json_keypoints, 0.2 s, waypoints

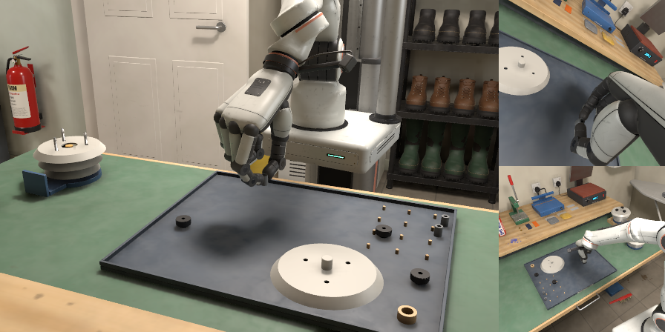R 617 127 902, 0 1 -100, 98 -20 0, 0, tips 24 49 154, 26 78 157, 9 63 92, -15 60 82, -31 59 74. Base. Camera 1359 528 1263, -81 -46 -36, -50 87 0
{"arm": {"points": [617.2, 125.9, 1022.1, 607.2, 128.7, 902.1, 626.8, 124.8, 902.0], "thumb": [24.4, 49.4, 154.4], "index": [26.0, 78.3, 157.0], "middle": [9.3, 62.9, 91.7], "ring": [-14.6, 59.9, 81.6], "little": [-30.8, 58.8, 74.1]}, "base": [0.0, 0.0, 0.000]}

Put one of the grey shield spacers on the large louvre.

{"arm": {"points": [616.5, 26.1, 1032.6, 606.8, 29.0, 912.7, 625.7, 22.4, 912.6], "thumb": [25.3, 53.8, 152.8], "index": [27.2, 74.2, 155.2], "middle": [9.3, 62.6, 92.5], "ring": [-14.8, 60.3, 81.3], "little": [-30.2, 58.7, 74.0]}, "base": [-0.5, -0.2, 0.000]}
